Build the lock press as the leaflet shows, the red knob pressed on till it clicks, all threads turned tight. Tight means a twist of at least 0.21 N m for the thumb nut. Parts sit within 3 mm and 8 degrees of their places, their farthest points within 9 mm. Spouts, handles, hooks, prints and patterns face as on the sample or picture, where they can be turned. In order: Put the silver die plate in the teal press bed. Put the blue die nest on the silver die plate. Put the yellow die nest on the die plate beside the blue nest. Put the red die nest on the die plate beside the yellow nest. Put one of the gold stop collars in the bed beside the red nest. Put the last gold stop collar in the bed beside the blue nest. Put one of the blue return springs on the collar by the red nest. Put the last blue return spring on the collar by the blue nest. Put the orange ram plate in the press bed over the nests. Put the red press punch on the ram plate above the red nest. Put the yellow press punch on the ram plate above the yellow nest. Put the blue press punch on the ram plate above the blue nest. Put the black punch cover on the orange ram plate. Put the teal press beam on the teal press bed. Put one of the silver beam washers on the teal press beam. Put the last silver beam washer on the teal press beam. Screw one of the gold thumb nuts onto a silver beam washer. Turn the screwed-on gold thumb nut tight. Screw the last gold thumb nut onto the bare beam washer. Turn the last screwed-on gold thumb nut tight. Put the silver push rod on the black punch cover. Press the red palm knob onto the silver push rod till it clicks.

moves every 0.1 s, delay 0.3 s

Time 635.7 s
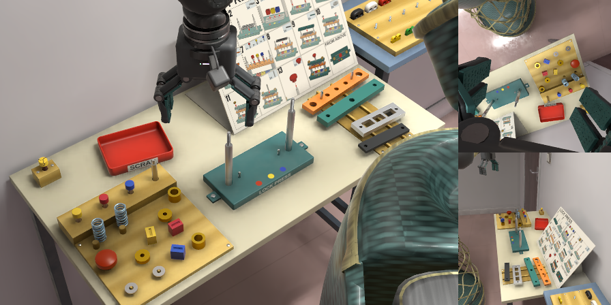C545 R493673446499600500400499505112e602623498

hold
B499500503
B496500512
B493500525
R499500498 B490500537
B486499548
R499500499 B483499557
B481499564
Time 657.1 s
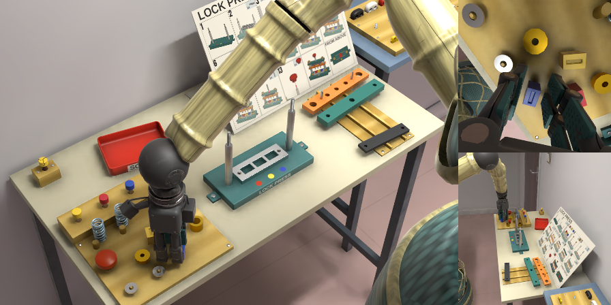C545 R473766454499600499510501599018e558633496

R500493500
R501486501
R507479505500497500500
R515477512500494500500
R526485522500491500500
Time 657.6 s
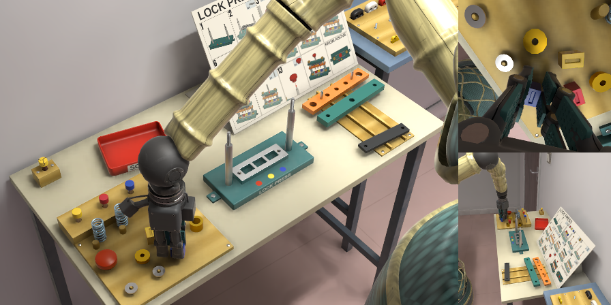C545 R473763454499600499510501599017e560632496

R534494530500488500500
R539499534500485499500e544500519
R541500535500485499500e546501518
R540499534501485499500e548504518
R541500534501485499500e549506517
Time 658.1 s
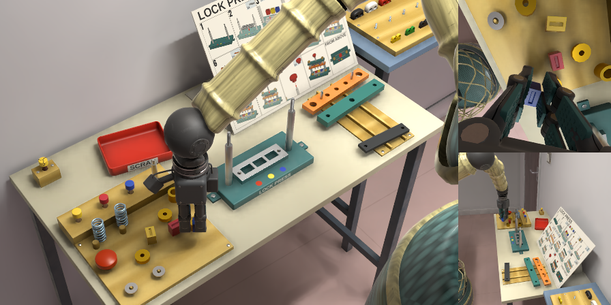C545 R490756469499600499488501599017e580629504

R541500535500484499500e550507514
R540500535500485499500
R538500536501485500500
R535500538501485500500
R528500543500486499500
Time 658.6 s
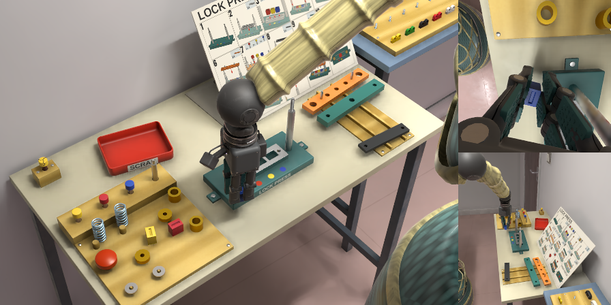C545 R510756487499600500462500593017e608632513

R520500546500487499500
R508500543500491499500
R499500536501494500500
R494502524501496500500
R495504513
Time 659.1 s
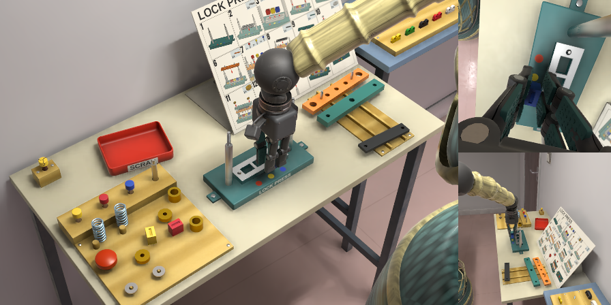C545 R523756512499600499440500580017e628639516

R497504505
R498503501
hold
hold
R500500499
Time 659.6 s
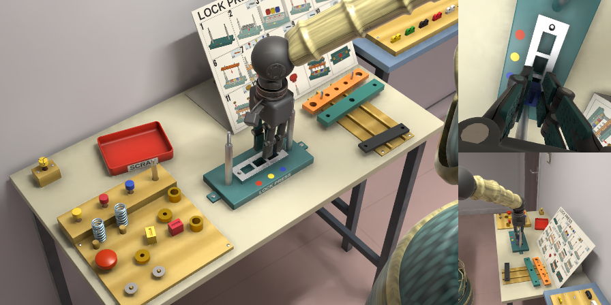C545 R521758518499600500438499579017e627642517

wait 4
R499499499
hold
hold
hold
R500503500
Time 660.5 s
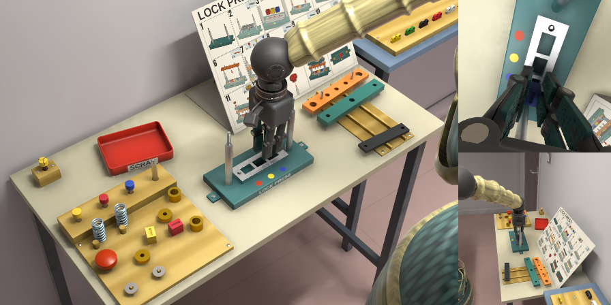C545 R521758517499600500438499579017e627641517

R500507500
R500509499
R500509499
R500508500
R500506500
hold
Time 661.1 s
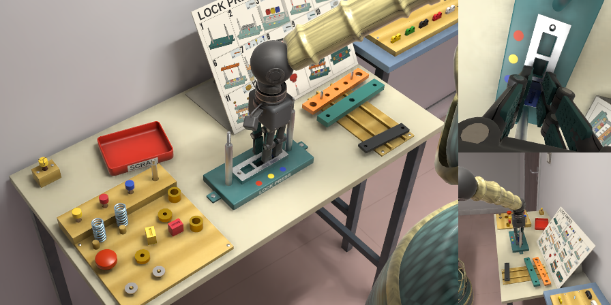C545 R521761517499600500438499579017e625643518

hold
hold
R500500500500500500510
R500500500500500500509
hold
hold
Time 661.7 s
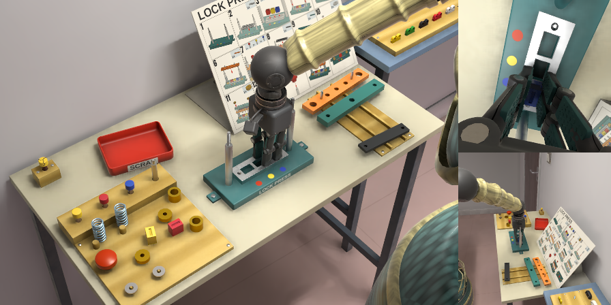C545 R521763517499600500438499579018e625644518

R499496499
R499490499
R499483495500499500506
R498478487500496500500
R495480475500492501500
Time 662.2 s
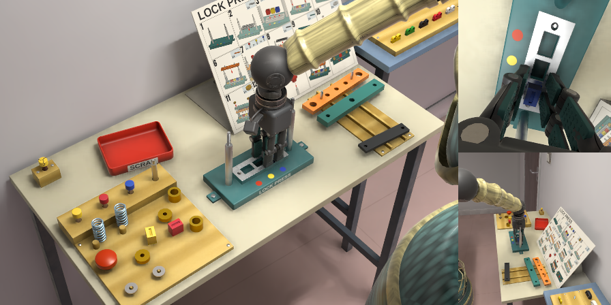C545 R521762517499600500438499579026e626643518

R492490462499488501500
R489498453498484501500
R486501450498483501500
R481501451498481501500
R474501454497480502500
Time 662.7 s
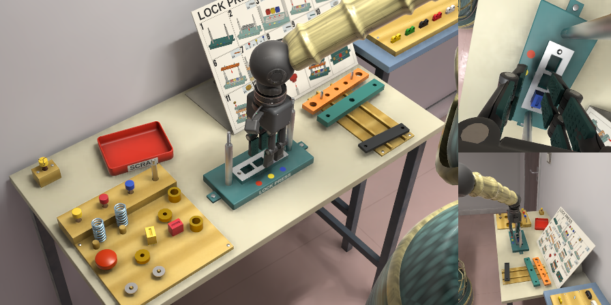C545 R519754504498600499428499569032e624638516

R467501459496479501500
R461501466497478501500
R456502472497478501500
R453502477497478501500
R451501481497479501500
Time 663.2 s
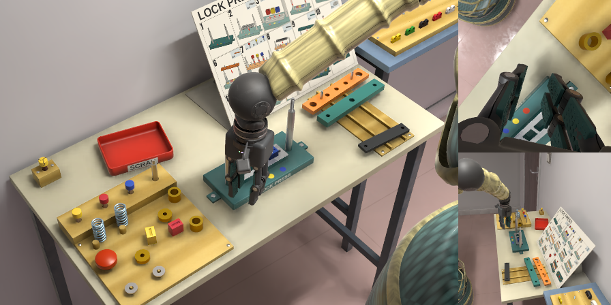C545 R505755479497600494407500537032e605640516

R450501482497479501500
R451501482497480501500
R453501483497480500500
R460502487497483500500
R470503490498488500500
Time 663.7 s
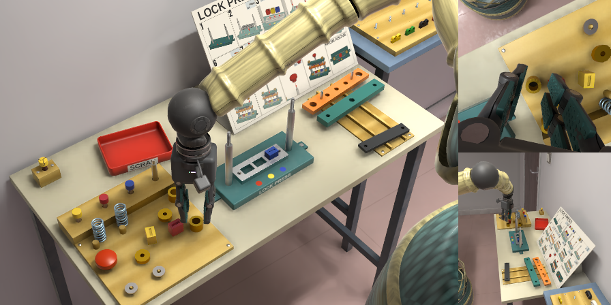C545 R479755467500599488400500497032e579649513

R482504494499493501500
R492504497500497501500
R499504499
hold
hold
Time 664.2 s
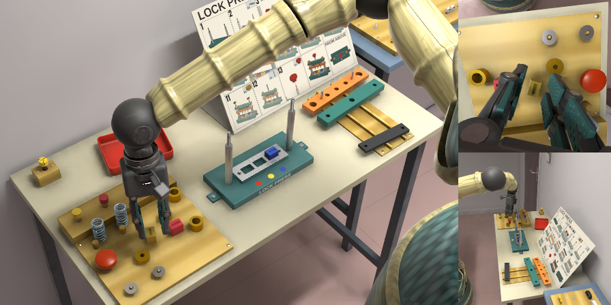C545 R462757462504599485404500473032e565656509

R500500500
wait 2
R500503500
R500507500
R499511501500499501500
R499513501
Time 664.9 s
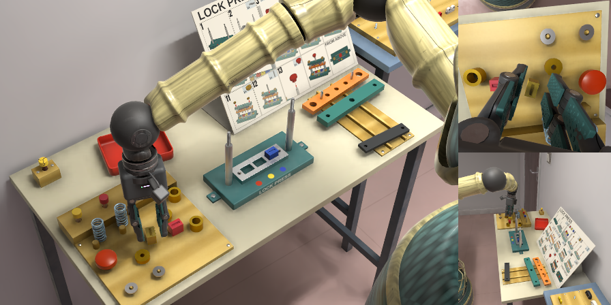C545 R462758462504599485404499473032e565656510

R500512500
R501509499500500500478
hold
R500501500
hold
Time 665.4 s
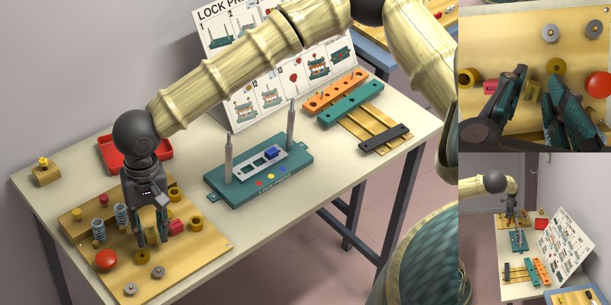C545 R462764462503599485404499472032e564660510

R500499500
R500494500
R501487500500501500500
R506479503500504500500
R514476506500507500500
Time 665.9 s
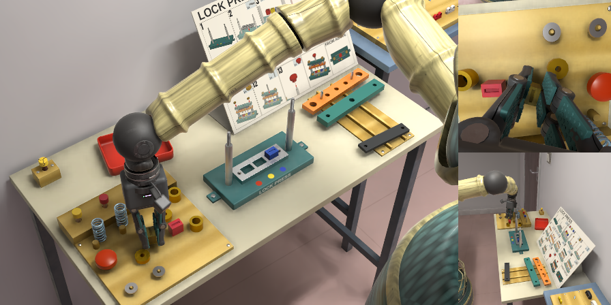C545 R462764462503599485404499472017e564660510

R526482512499513500500e530480507
R537491517499518499500e541482511
R543495520500521499500
R546497522500523499500
R546497521500523500500
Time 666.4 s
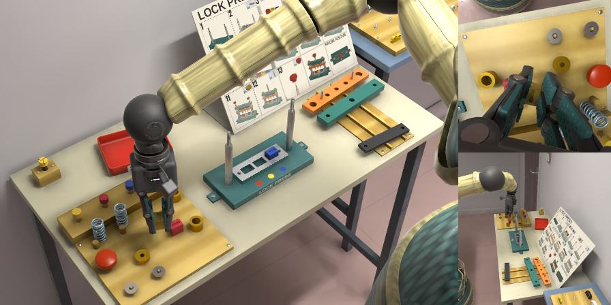C545 R471755466500599484401498488017e578651513

R547497521500524500500
R546496521500523499500
R546496522500523499500
R545497523500523499500
R542497526500523499500
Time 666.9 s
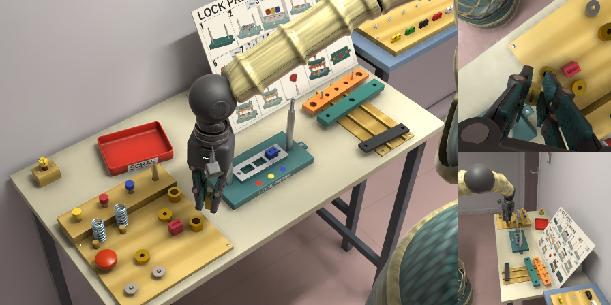C545 R498753479493599486406498535017e607644518

R535497533500523499500
R525497541500521499500
R508498545500516499500
R494500544500511500500
R488505534501506500500
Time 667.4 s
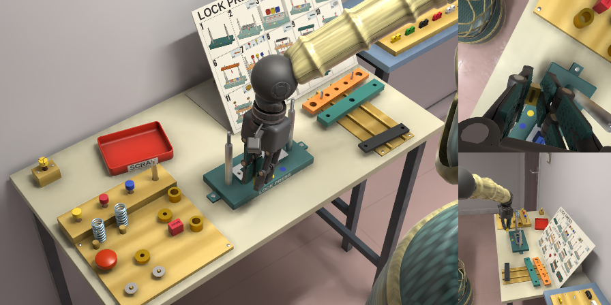C545 R518751493488599489427499569017e633642517

R489510523501503500500
R493512512
R497511505
R499508501
R499504499
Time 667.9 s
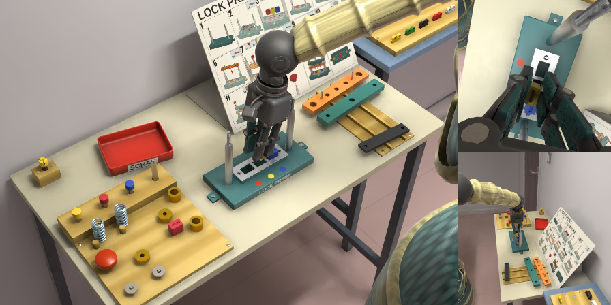C545 R515754512487599490439500579017e632646519

hold
hold
hold
R500503500
R500507500
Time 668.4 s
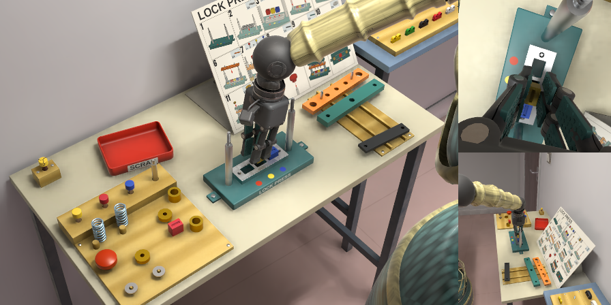C545 R515757512487599491439499579017e631647519

R500509499
R500509499
R500507499
R500505500
hold
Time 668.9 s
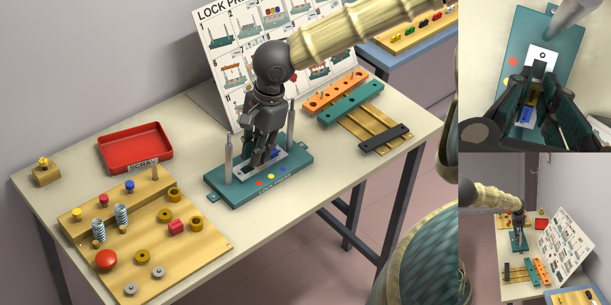C545 R515761512487599491438499579017e630648520

hold
R499501499500501500510
R499501499500501500509
R500500500
R500499500
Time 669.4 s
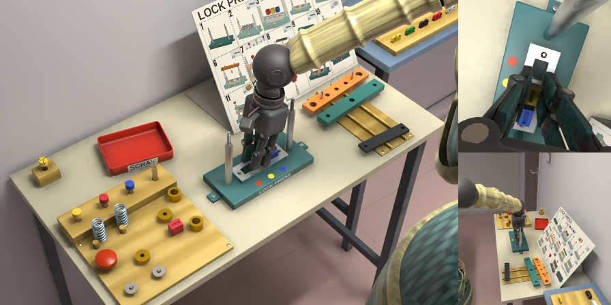C545 R515762512487599491439499579022e629649520

R500498500
R499493499
R500487498
R504481493500500500497
R508479486
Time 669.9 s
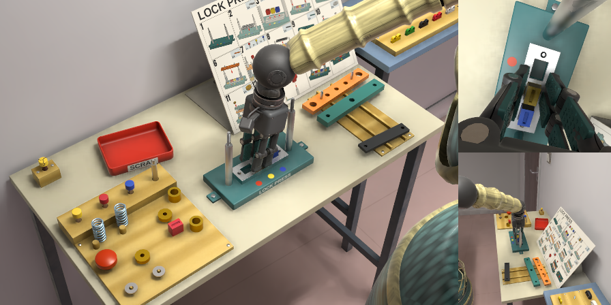C545 R515761512487599491439499579026e629648520

R511485474
R511494463
R499500457
R485501456500501500500
R471502462
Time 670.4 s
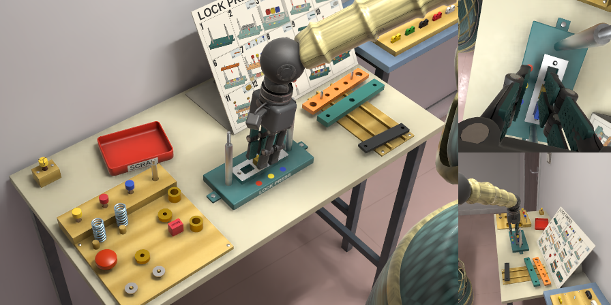C545 R519753502486599491439499579023e634643517

R462502468499501499500
R456502474499502499500
R453502478500502500500
R453502480
R454502480500501501500
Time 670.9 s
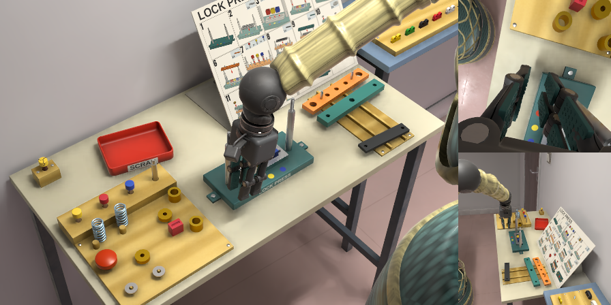C545 R503755482487599491441500581023e611638516

R454501480500502501500
R456502481500502501500
R465503485
R476504490e475502492
R489505496
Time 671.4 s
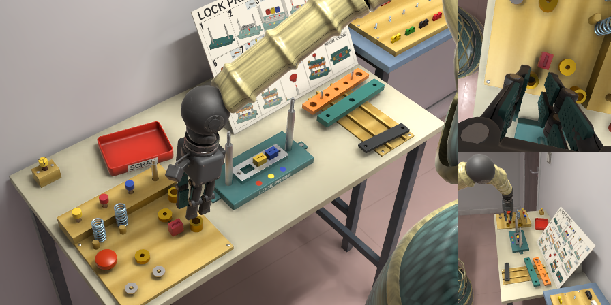C545 R476756470487599491444500583023e585639511

R496504499
hold
R500501500500501500500
hold
R500500500500500500500
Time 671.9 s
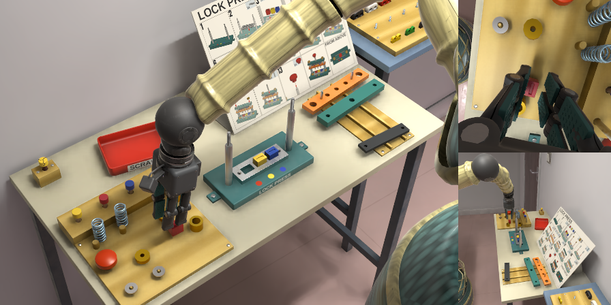C545 R472758468486599491444499583023e577640509

hold
R501503500
R500507499
R500511499500499500500
R500512499
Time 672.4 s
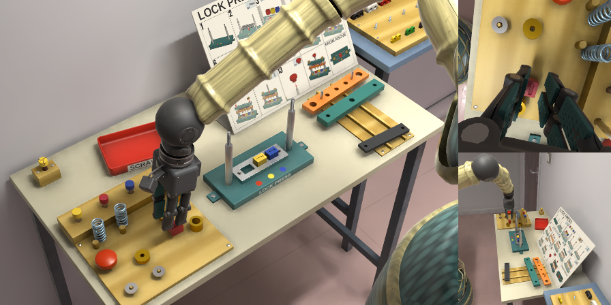C545 R472759468486599491444500583023e577640509

R500511500
R500509500
hold
hold
hold
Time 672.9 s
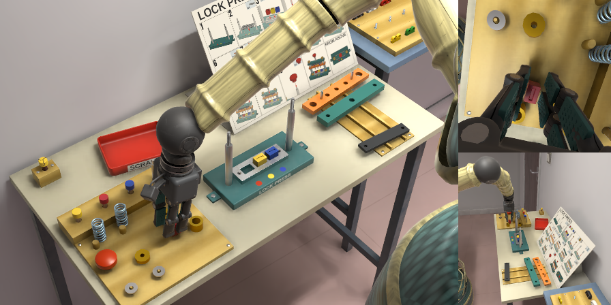C545 R472765468486599491443500582023e575643509

R500500500500500500487
hold
hold
hold
R500496499
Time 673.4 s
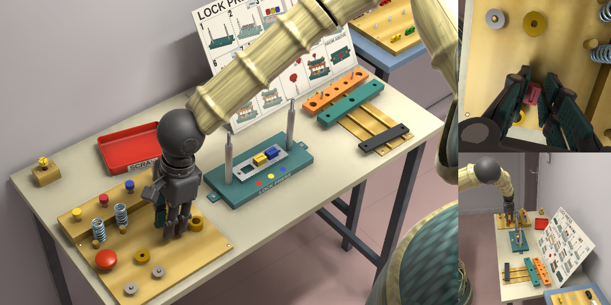C545 R472765468486599491443500582017e575643509

R500489500
R505482502
R514476506
R527478512500499500500
R539486518500498500500
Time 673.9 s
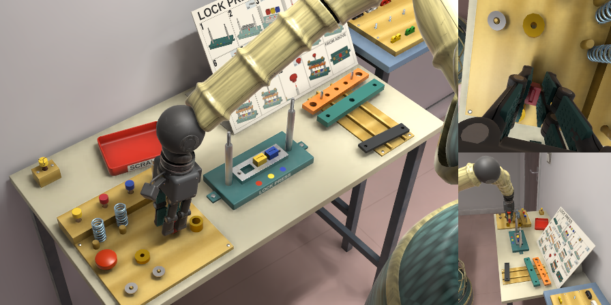C545 R473759469486599491444499583017e577641509

R547494521
R549496522500498499500
R549496522500498499500
R549495523500498499500
R546496527500498499500
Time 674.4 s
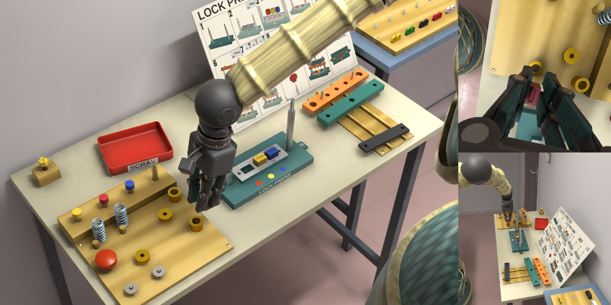C545 R496753479486599491441499581017e602637514

R540496533500498499500
R524497538
R503499540500499499500
R487502536
R480508526
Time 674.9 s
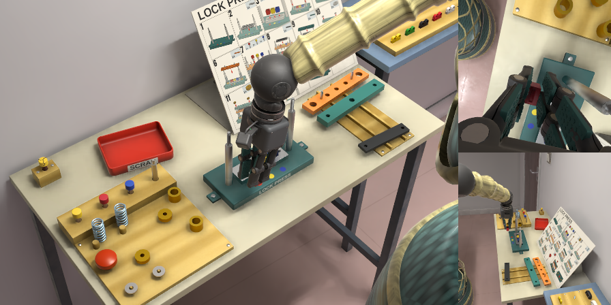C545 R515751494486599491439499579017e630640517

R483511516
R491513508
R497510502
R499507500
hold
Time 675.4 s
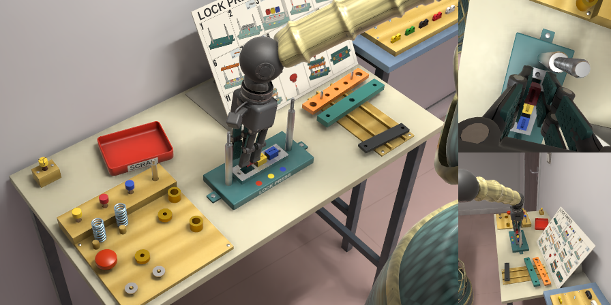C545 R508755507487599490438500579017e624645519

hold
R500500500
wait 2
R500503499
R501506499500501501500
R501509500
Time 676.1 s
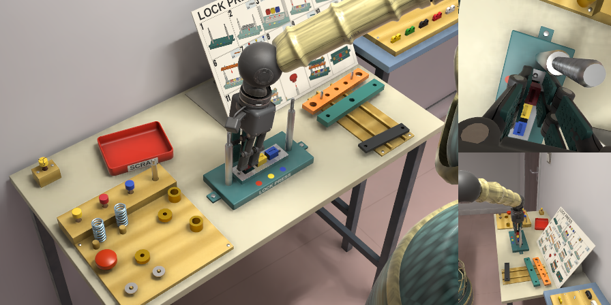C545 R508757507487599491438499579017e623646519

R500509500
R499507500
R499505500
R500503499
hold
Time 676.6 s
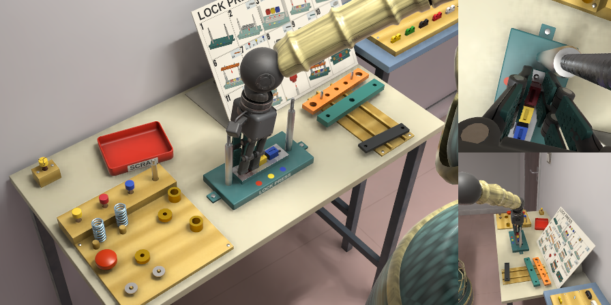C545 R508761507486599491439499579017e623648520

hold
hold
R500501500500500500510
R500501500500500500509
hold
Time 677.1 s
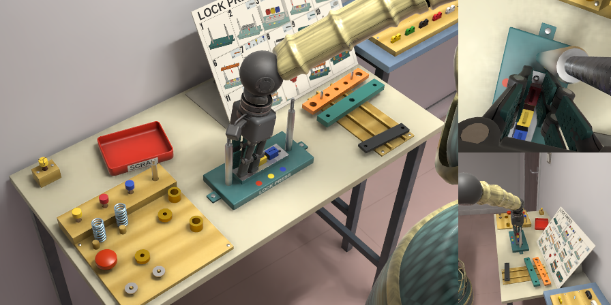C545 R508762507486599491439499579017e622648520

hold
R500495499
R500489499
R500478500
R499465500
